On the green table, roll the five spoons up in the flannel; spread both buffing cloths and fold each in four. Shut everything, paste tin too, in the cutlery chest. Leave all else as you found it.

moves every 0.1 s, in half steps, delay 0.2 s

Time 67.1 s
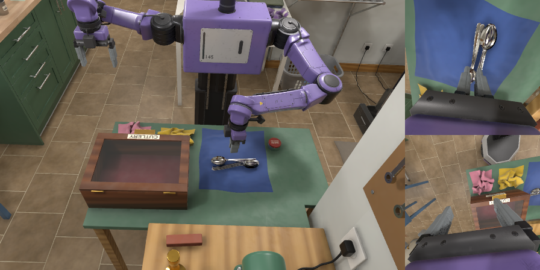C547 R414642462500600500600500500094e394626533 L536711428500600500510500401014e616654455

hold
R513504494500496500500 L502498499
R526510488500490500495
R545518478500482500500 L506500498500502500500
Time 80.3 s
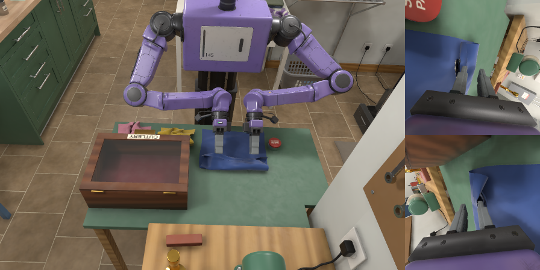C547 R523720429500564424500576564026e439685474 L558719429500564423500423436026e640667481

R500494526502500499500 L500494526504500500500
R502494525503500501500 L499494524
R501494523504500500503 L501494523504500500503
R500494522 L501494523
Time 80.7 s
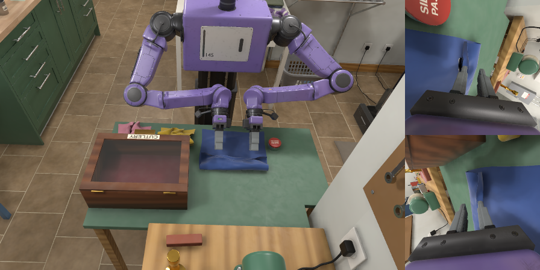C547 R523718434500565424501576565026e439686474 L558718433500565424500424435026e641667482

R498494520 L501496521503500501500
R499496517503500501500 L499496517
L499498513503500501500
R501498509 L500498507
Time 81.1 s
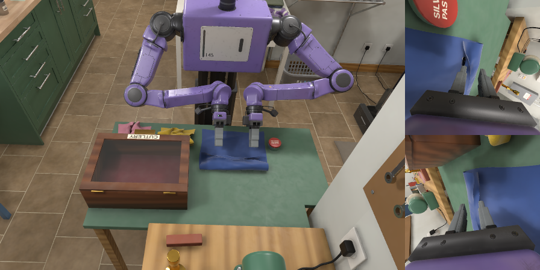C547 R522718437500566425501575566029e439687475 L558717437500566425499425434029e641667482

hold
hold
hold
R500500500
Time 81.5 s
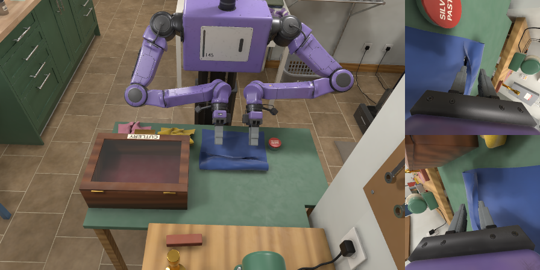C547 R523717438500567425500575567029e439687475 L558717438500567426500426433029e641667483

hold
R501498497503500501500 L497500499502500499500
R500496496509500499500 L492496495509500499500
R500494488519500500494 L486494490516500499494e489502486
R499492484528500499500 L481492486526500500500e482500479
R499492479533500500493 L477492482533500500489
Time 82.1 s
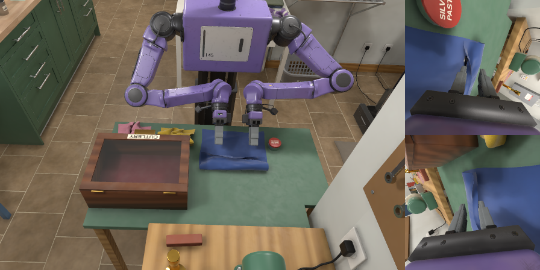C547 R523717438500568427500573568029e439687475 L558717438500568427499427432029e640667482

R499494477538500500500e512496490 L474492478540500500500
R499494477540500500495e516496488 L476494477542500499484
R498496475543500501500e517496486 L478496476543500501500
R501498476544500498496e520492483 L481498477543500501496
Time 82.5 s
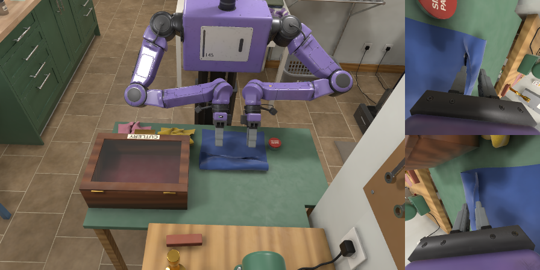C547 R522716435500580441500559580013e440686473 L554716435500580441499441420024e637666476

R500500474544500498500e520490480 L485500476543500501500
R500502474544500498500e523486476 L489502476543500501500
R500504474542500499500e524484475 L493502474543500501500
R501508471543500501492e526484474 L496506472543500501492
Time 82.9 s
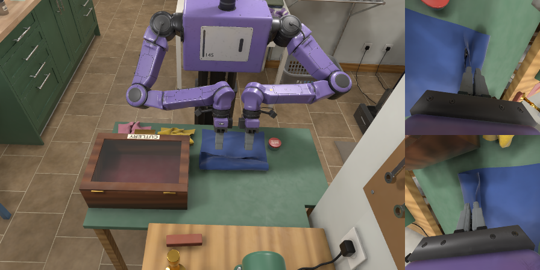C547 R522716431500592461500539592008e444685470 L551716431500592461500461408008e633664471

R501512468542500499500e531484473 L498510468543500501500
R501518471542500499500e530486476 L498514471542500499500
R500522478539500499500e527490483 L499518477538500500500
R500526488529500498500 L499522487529500501500
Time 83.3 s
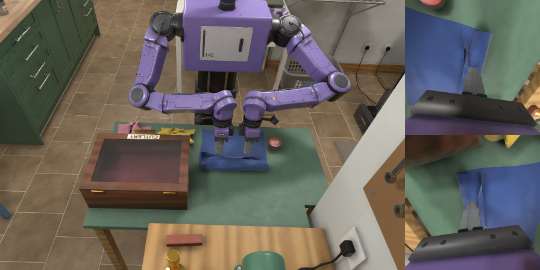C547 R523717426500599484500516599000e448682466 L551717426500599484500484401000e628663466

R500530496 L500526496517500501500
R499530503507500500500 L501524502
R499528506 L500522504
R500520504 L499516503
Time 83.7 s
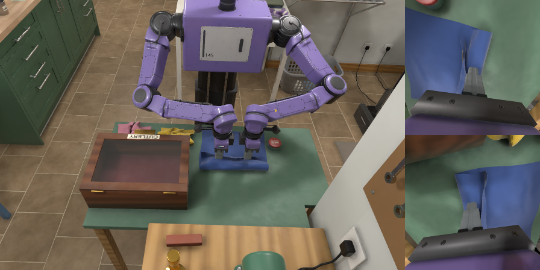C547 R523722424500600500501500600000e451682466 L551721424500600499500499400000e625663464

hold
R500506500
hold
hold
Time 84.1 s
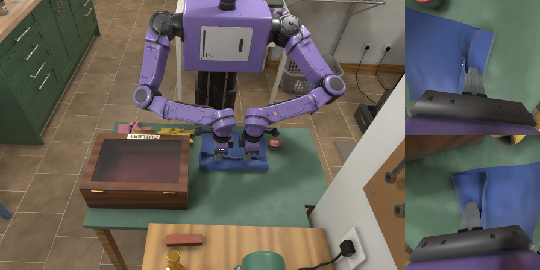C547 R522725425500600500500500600000e451683466 L551723424500600500500500400000e625664464

L501500502
R499500503
L500502504
R500500507 L500504507
R500500512e498508508 L500506512
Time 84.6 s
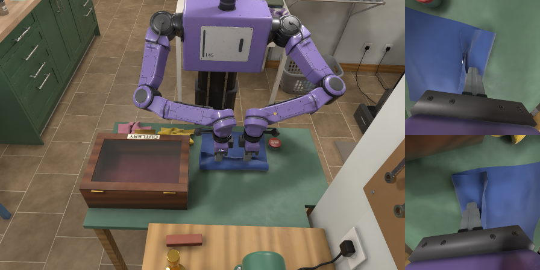C547 R522725425500600500500500600000e451683466 L551723424500600500500500400000e625664464

R501502516 L500508514
R500502519 L500508519e503510508
R500502519 L501508521
R500502522 L501506521502498499500
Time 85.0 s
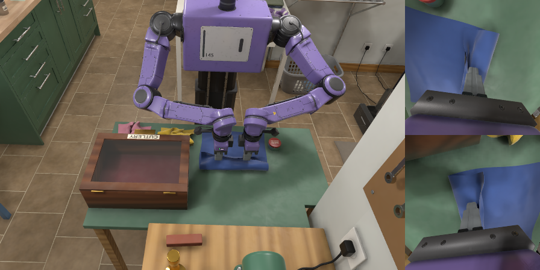C547 R523725427500600500500500600000e450684467 L551725427500600500500500400000e625665465

R500502522 L501506521
R501502523 L500504522
R501502523 L500504522500500500500
R501502523 L500504522
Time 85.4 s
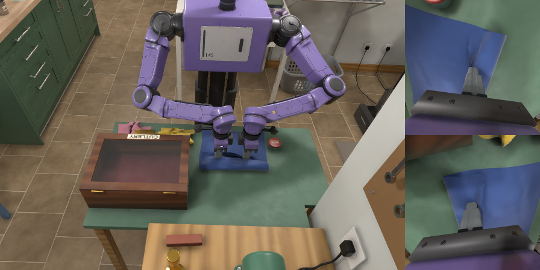C547 R522725430500600500501500600000e449685468 L551726430500600500500500400000e626665466

R500504522 L501506521
R500506519e496510512 L500508519
R499510517 L499510517
R500512514 L500512514
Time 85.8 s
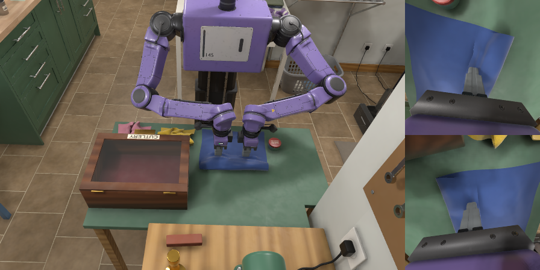C547 R523726434500600500500500600000e448685469 L551726433500600500500500400000e627666467

R500514512 L499514513
R500514507 L499512510e501514509
R500512504 L500510507e500512507
R499508503 L500506504
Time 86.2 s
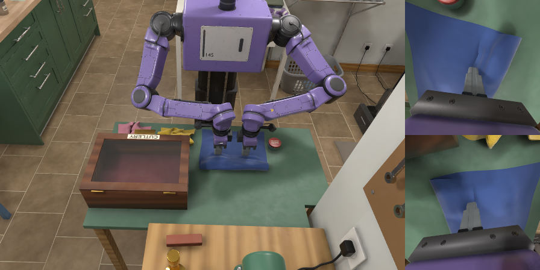C547 R523728436500600500500500600000e448687471 L551728435500600500500500400000e628667468

hold
hold
hold
R499492506 L500492507
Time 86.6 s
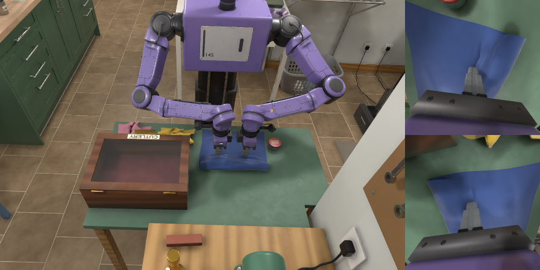C547 R523729436500600500500500600000e448687471 L551729436500600500500500400000e628668469

R500484514499500498510 L500484514500500500510
R500478526499500498508 L501478528500500500508
R500478538500500500504e488498503 L503478538500500500504
R501480549e489500505 L508480550
R502486558500500500512e488502508 L513484558500500500509
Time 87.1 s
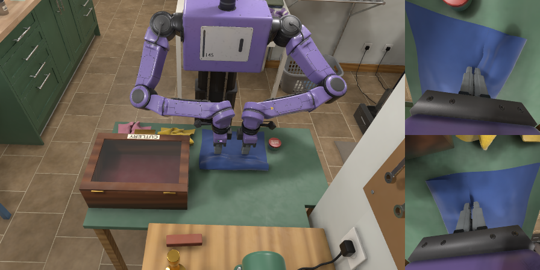C547 R522726439500600500500500600011e446686471 L551726439500600500500500400014e629666469

R500490564e485504510 L520490565
R501492568500500500508e485504510 L522492569502500499508
R502494570e488504510 L522496569
R502498570e489504509 L520498568
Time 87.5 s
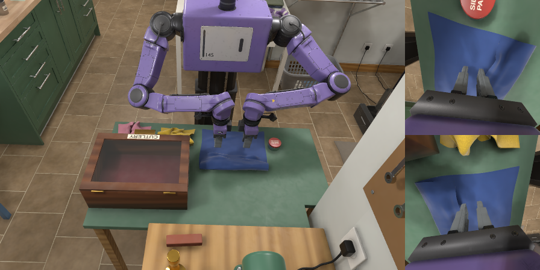C547 R523724449500600499501501600031e444687473 L554724449500600500500500400031e634665472

R501504568e491506513 L519504566
R501508565502500499504e492510514 L516508563501502502504
R502512563e495512518 L513512558
R502514558e495514518 L512514552
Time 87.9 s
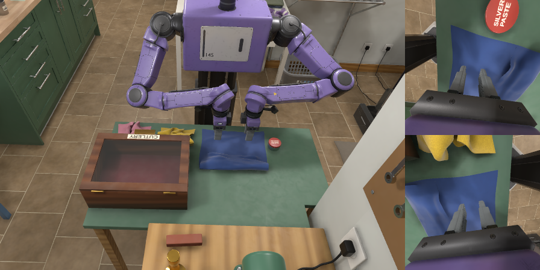C547 R523725459500600499501501600035e442688474 L556725459500600500500500400035e638664477

R501514547e498512515 L508514542500500500500
R501512535e499508513 L506512532
R501508521e501506509 L504508521
hold
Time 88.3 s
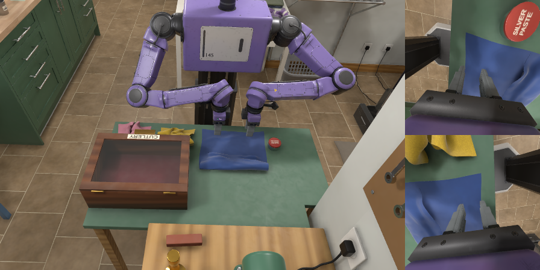C547 R523727467501600500501500600035e441690477 L558727466500600500500500400035e641665480

hold
R498500501500498500500
R498500501
hold
hold
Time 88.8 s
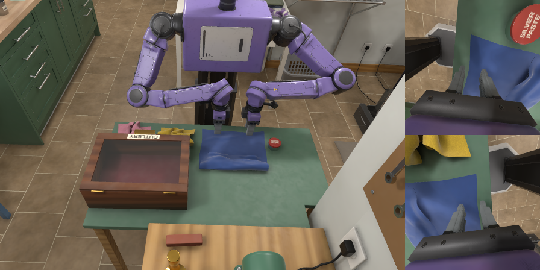C547 R523727469501600500500500600035e441690478 L558727468500600500500500400035e641666481

R502504499 L501502497
R501506497 L501506494
R501510494501500502500 L499510491
R500512493 L500512488
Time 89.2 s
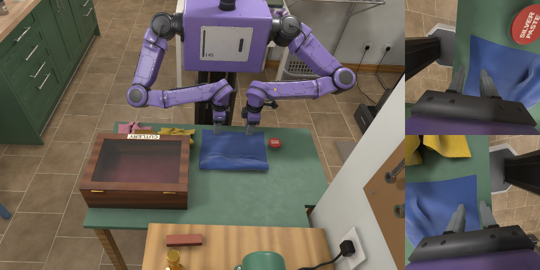C547 R523728469501600500500500600035e441690478 L558728468500600500500500400035e641666481

R501514490 L499514487
R499514491 L500514488
R500512493 L499512491
R500510496 L500508493
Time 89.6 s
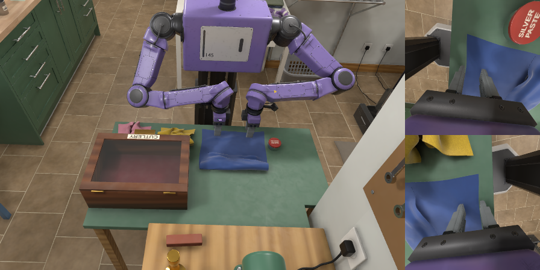C547 R523730467500600500500500600035e441691478 L558730466500600500500500400035e641666481

L500504496
hold
hold
hold
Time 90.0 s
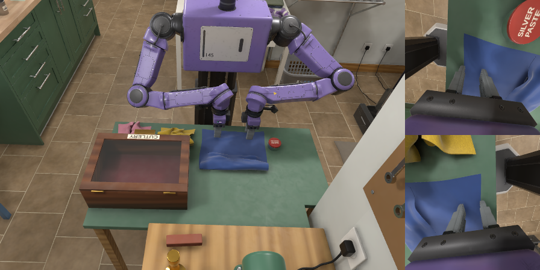C547 R523731467500600500500500600035e441691478 L558731465500600500500500400035e640666481

L500502500
R500502500 L500504500
R500504500 L500506500
R500506500 L500506500
R500508500 L500506500
R500508500 L500508500
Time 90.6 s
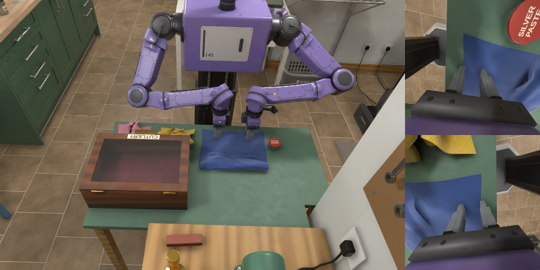C547 R523731467500600500500500600035e441691479 L558731465500600500500500400035e640667481

R500508500501500502497 L500508500500500500497
L500508500
L500508500500500500496
R499506498 L501506497
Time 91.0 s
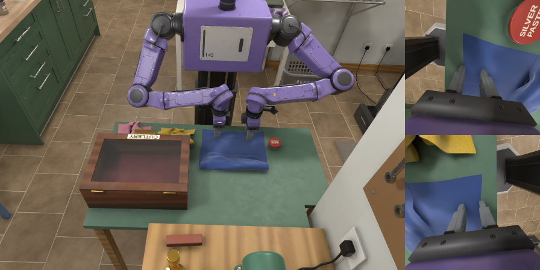C547 R523732467500600500500500600032e441691479 L558732465500600500500500400032e640667481

R499506498500500500495 L501506497500500500496
R501504497
L501504497
hold
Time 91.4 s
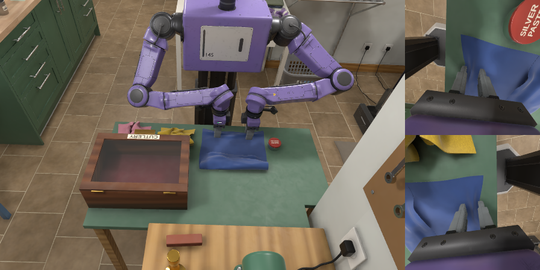C547 R523732467500600500500500600027e441691479 L558732465500600500500500400027e640667481

R500506496500500500496 L500504496500500500496
R500504496
hold
L502506496
R498504497500502500496 L502506496500500500496
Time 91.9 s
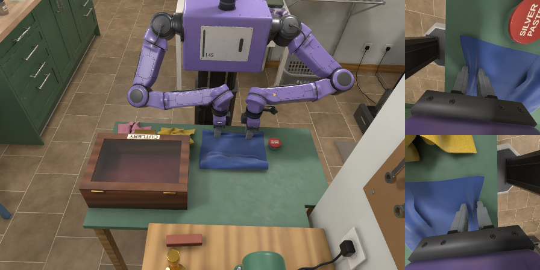C547 R523732466500600500500500600024e441691478 L558732464500600500499500400023e640667480

R500506496 L501504494
hold
hold
R500504496500500500496 L502506496500500500496
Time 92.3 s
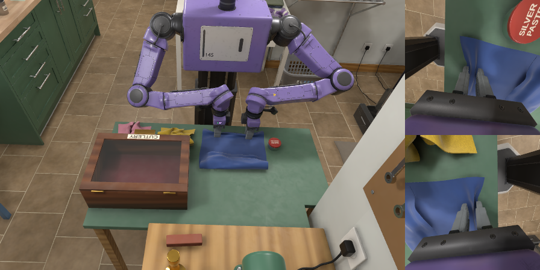C547 R523732466500600500500500600020e441691478 L558732464500600500499500400019e640667480

L501506494
hold
hold
R500506496498500501496 L502504496499500498496
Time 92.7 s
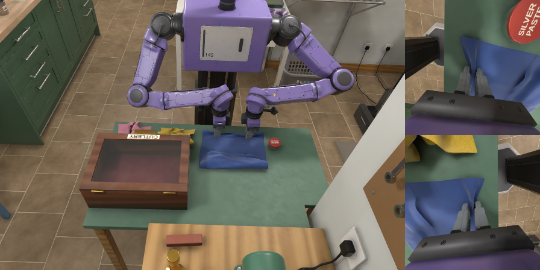C547 R523732466500600500500500600016e441691478 L558732464500600500499500400016e640667480

hold
L501504497
R500504496
R500504496501500502497 L502506496500500500497
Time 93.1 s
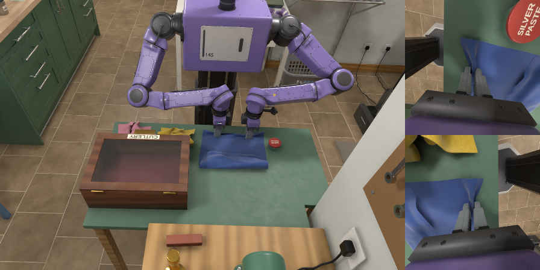C547 R523732466500600500500500600012e441691478 L558732464500600500499500400012e640667480

R498504494501500502497 L501506494
hold
R500506496500500500500
R500506496500500500495 L501504494500498500495
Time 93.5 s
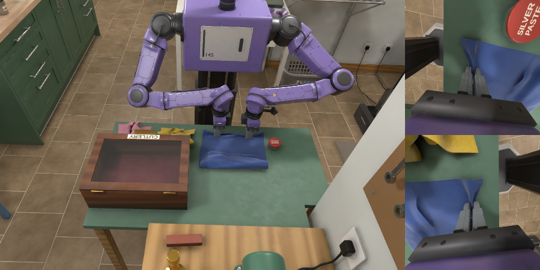C547 R523732466499600500500500600009e442690478 L558732464500600500499500400008e640666480

R500506496500500500495
hold
R498504497 L502506496
hold
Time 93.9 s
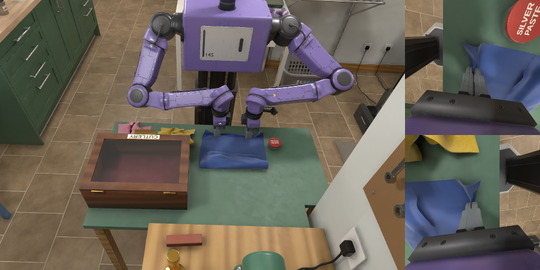C547 R523732465500600500500500600002e442690478 L558732463500600500500500400006e640666480

hold
hold
L502504496
R499506498
hold
L502506496
hold
hold
R499504498
hold
hold
R499506498
L502504499
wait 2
R499504498 L502506496
hold
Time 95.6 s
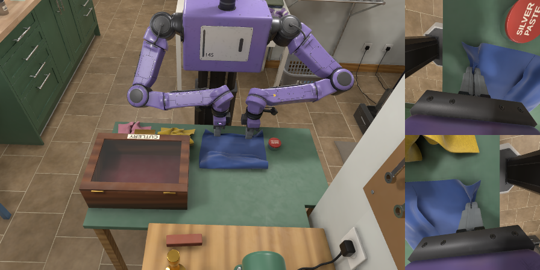C547 R523732465500600500500500600002e441690478 L558732463500600500500500400006e640666480

hold
hold
R499506498
hold
L502504499
hold
L502506499
R499504498
hold
hold
R499506498
hold
L501504497
hold
R499504498
L503506498
hold
hold
R499506498
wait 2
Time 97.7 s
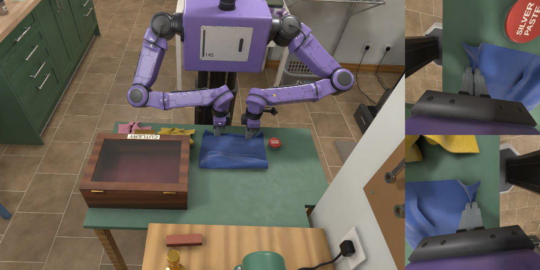C547 R523732465500600500500500600002e441690477 L558732463500600500500500400006e640666480

hold
hold
hold
R499504498
hold
hold
R499506498
L502504499
hold
L502506499
hold
R499504498
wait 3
R500496496502500499500 L502498496502500499500
R498488494504500500500 L501488494504502500500
R498474489507500500500 L501474490506502498500
R499460487507500500500e502480477 L501460487509500499500
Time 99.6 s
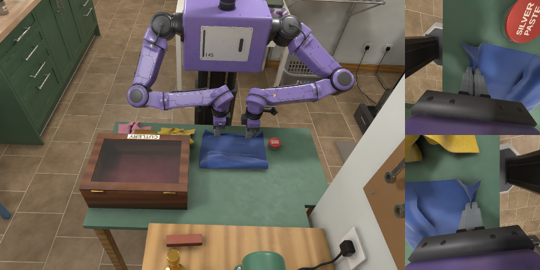C547 R523731465500600501500499600002e441690477 L558732463500600501500501400006e640666479

R500452481509500499500e505476471 L501452483509500499500
R500448478510500501500e506472468 L500450478510500501500
R500448474512500500500 L500450474510500501500
R500450469512500500500 L499452472512500500500
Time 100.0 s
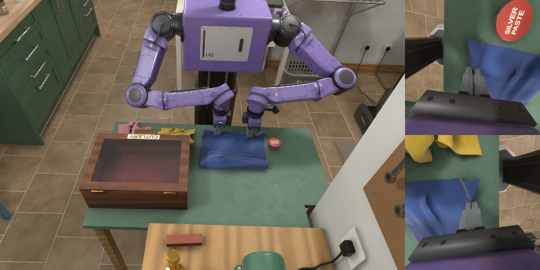C547 R523725462500600506500494600002e442686473 L558725461500600506499506400006e640662477

R500452467512500500500 L500454469512500500500e492480479
R499452465512500500500 L498456468512500500500
R500454462510500501500 L499456465512500500500
R499456458510500501500e508466469 L500458462512500500500
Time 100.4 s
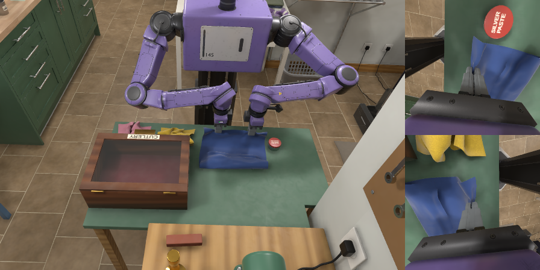C547 R523717457500599512500488599002e442680467 L558718456500599512499512401006e639659474

R500460455512500500500e511468472 L500460460512500500500
R499464453512500500500e511472476 L499466458509500499500
R498468452512500500500e511472476 L500470455509500499500
R499474451510500501500e515474479 L499476453509500499500
